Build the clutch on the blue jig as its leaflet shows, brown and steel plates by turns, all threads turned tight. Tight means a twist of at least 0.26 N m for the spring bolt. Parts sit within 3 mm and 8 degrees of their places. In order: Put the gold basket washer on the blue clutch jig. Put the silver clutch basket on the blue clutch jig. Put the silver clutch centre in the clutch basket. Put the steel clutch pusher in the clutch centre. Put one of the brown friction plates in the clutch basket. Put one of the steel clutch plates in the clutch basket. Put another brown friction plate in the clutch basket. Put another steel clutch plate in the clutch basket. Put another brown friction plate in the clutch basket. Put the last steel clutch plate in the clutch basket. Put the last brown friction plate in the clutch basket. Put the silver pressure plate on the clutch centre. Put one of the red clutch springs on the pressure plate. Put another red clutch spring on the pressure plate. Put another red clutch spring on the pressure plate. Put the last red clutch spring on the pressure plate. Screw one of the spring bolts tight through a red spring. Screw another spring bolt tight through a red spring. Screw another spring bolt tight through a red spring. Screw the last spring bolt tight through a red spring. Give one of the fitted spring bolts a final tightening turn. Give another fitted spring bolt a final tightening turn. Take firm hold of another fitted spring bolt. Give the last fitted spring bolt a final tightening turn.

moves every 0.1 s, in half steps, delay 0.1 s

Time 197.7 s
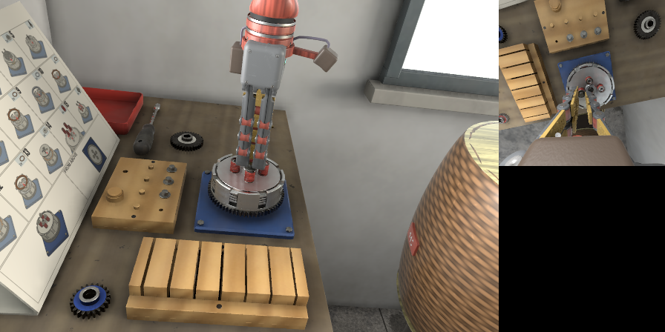C532 R508578380500600501494499600014e572424372

R502498500500376500500
R502496500500376500500
R502496500500376500500
R502498500500376500500
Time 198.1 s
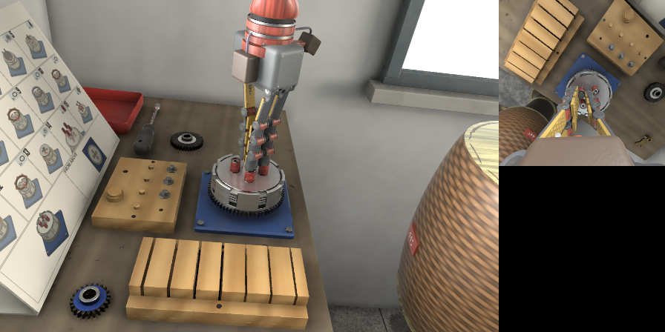C532 R508578379500600501427500568014e572424372

R502500500500376500500
R502502500500378500500
R502502500500378500500
R502504500500376500500
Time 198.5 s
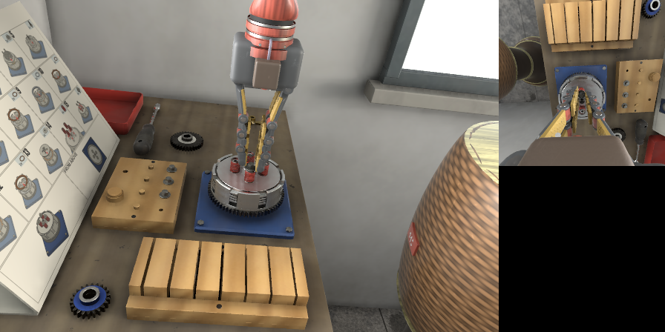C532 R508578379500600500401500488014e572425372

R502504500500376500500
R504504501498402500486
R504500501498450500500
R504498503500486502500
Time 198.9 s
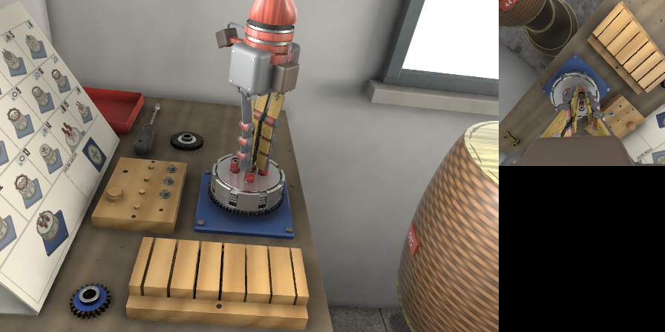C532 R508580379500600500436500423014e571425372

R502496502
R502496500500500500500
hold
R502496502
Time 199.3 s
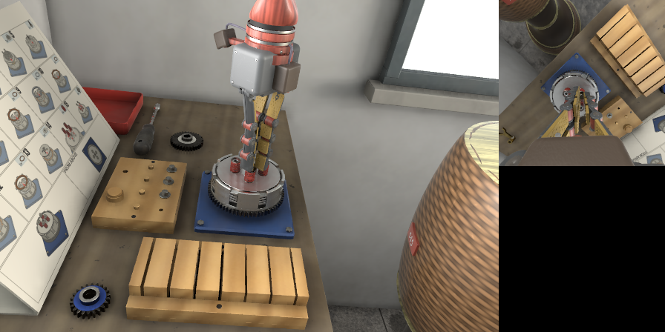C532 R508580379500600500438500422007e571425372

hold
hold
hold
R502496502500526500500
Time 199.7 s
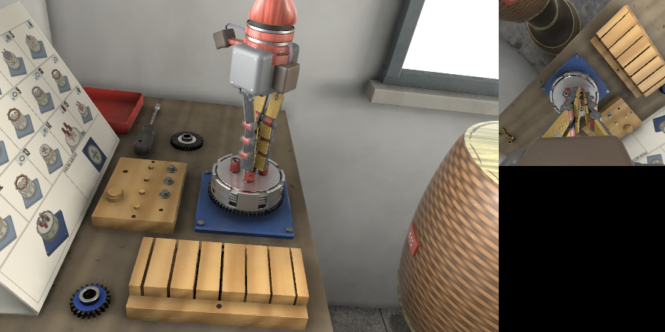C532 R508580379500600500438500422006e571425372

R502498502500572500500
R502498502500608500500
R502498502500622500500
R502498502500624500500
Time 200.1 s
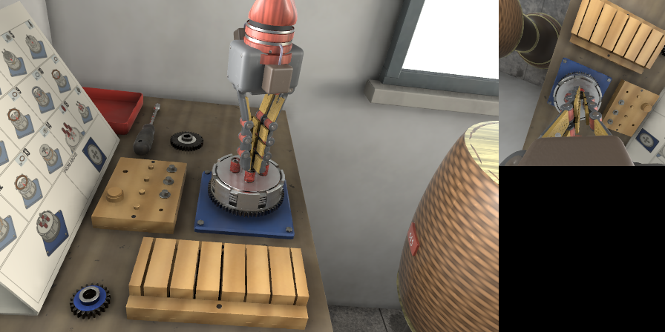C532 R508580379500600500403500475006e570426372

R502498502500624500500
R504498503500622500500
R504498503500622500500
R504498503500624500500
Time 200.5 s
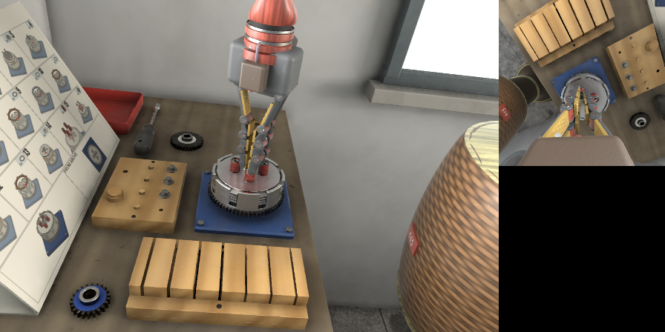C532 R508580379500600500418500558006e570426372

R504498503500624500500
R504498503500624500500
R504498503500624500500
R504498503500624500500
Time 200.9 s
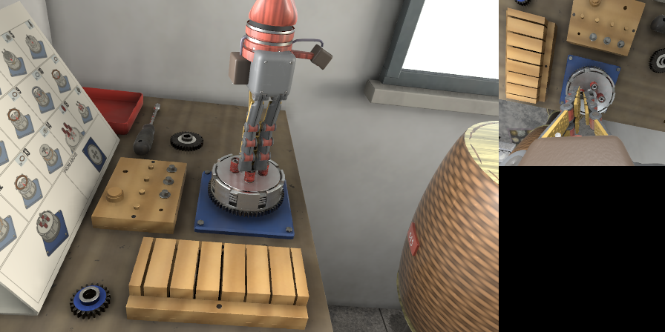C532 R508580380500600500482500598006e571426372

R504498503500624500500
R504498501500624500500
R504498501500624500500
R504498501500622500500
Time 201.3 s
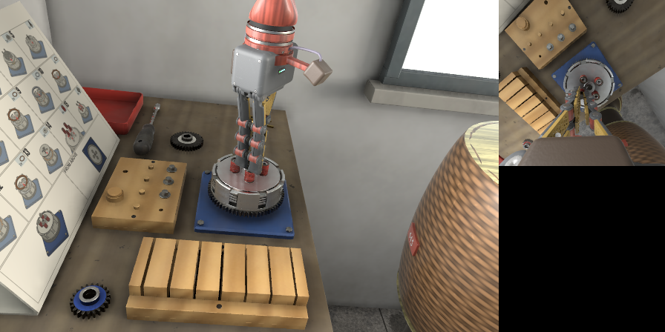C532 R509580380500600500572500570006e571426372

R504498501500622500500
R504498501500624500500
R502498500500624500500
R502498500500624500500
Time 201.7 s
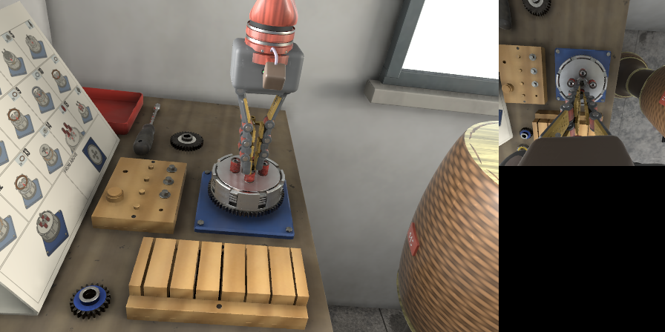C532 R509580379500600500600500501006e571426372

R502498500500624500500
R502498500500624500500
R502498500500624500500
R502498500500596500500
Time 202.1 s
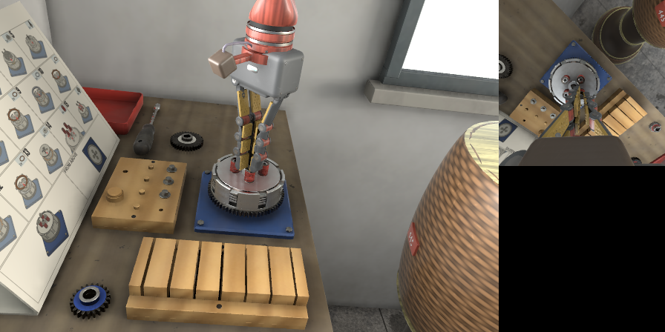C532 R509580379500600500556499417006e571426372

R502498500500550500500
hold
R502498502500502500500
hold
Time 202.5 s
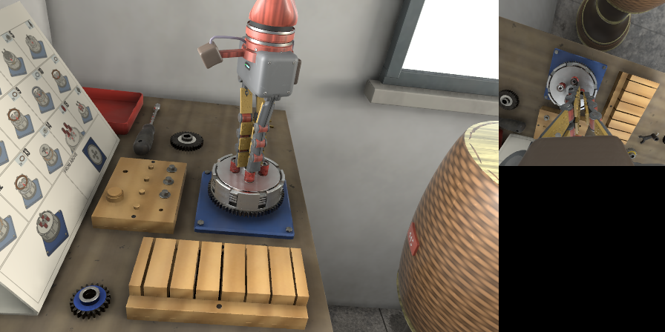C532 R508580379500600500536499407006e571426372

R502498502500500500510
R502498502500500500508
hold
hold
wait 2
